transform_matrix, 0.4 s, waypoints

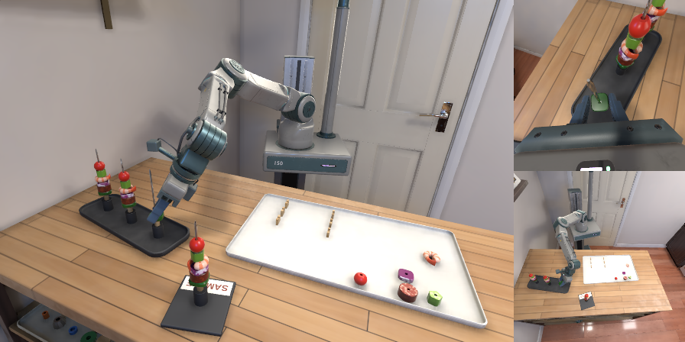R 682 -360 77, 7 -57 -82, -99 -12 0, 35. Camera 1259 -88 471, -90 -5 -42, -7 100 3
matrix: 0.094 -0.993 0.066 0.682 -0.811 -0.115 -0.573 -0.360 0.577 0.001 -0.817 0.077; gripper: 0.035

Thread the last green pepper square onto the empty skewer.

matrix: 0.094 -0.993 0.066 0.681 -0.812 -0.115 -0.573 -0.358 0.577 0.000 -0.817 0.078; gripper: 0.050
